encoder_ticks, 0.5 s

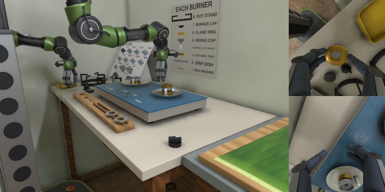R joints 8 5 89 25 -63 138, 556 -250 922, 0 -1 -100, -88 -47 0, 49, tips 0 -34 145, 12 32 147, -12 32 146. L joints -18 -35 113 -38 -60 -110, 277 219 868, 0 1 -100, 80 60 1, 52, tips 0 35 145, 12 -35 147, -12 -34 147. Torso joints 782. Base. Camera -264 -991 1131, 65 71 -27, 73 -69 -3
2144,2108,3066,2333,1332,3623,49,0,-34,145,12,32,147,-12,32,146,1839,1654,3338,1611,1371,792,52,0,35,145,12,-35,147,-12,-34,147,782,0,0,2048

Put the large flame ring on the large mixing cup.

2144,2108,3066,2334,1333,3622,49,0,-34,145,12,32,147,-12,32,146,1626,1795,3419,1646,1149,709,37,0,23,143,12,-25,145,-12,-25,146,782,0,0,2048
